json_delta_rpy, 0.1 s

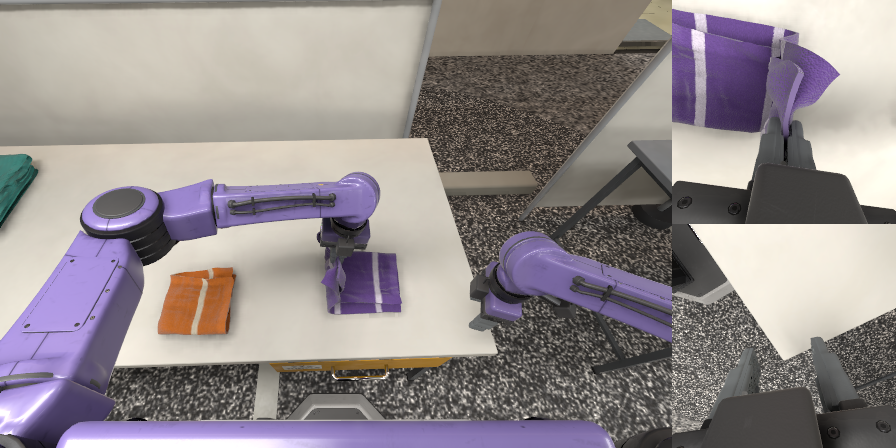R 326 -293 931, 0 0 -100, 95 -30 0, 51. L 455 -3 934, 0 15 -99, -2 99 15, 7. Base. Head 0 54. Camera 123 0 1524, 58 0 -81, 0 -100 0

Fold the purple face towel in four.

{"right": {"position": {"x": -0.5, "y": -0.3, "z": 0.0}, "rotation": {"roll": 0.0, "pitch": 0.0, "yaw": -0.2}}, "left": {"position": {"x": 0.0, "y": 3.4, "z": 0.0}, "rotation": {"roll": 0.1, "pitch": 0.0, "yaw": 0.2}, "grip": 0.05}, "base": {"forward": 0.0, "left": 0.0, "turn_left": -0.5}}
